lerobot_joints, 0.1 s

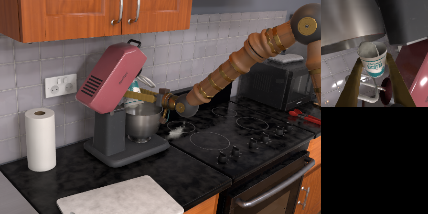R joints -13 22 117 5 -44 6, 1024 205 265, 98 16 -8, -15 98 15, 87. Camera -184 1186 806, 66 -66 -36, -68 -73 8
{"j1.pos": -12.5, "j2.pos": 22.0, "j3.pos": 116.5, "j4.pos": 4.5, "j5.pos": -44.1, "j6.pos": 5.9, "grip.pos": 62}

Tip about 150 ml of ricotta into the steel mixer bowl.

{"j1.pos": -12.8, "j2.pos": 22.1, "j3.pos": 116.7, "j4.pos": 6.1, "j5.pos": -44.8, "j6.pos": 4.0, "grip.pos": 54}
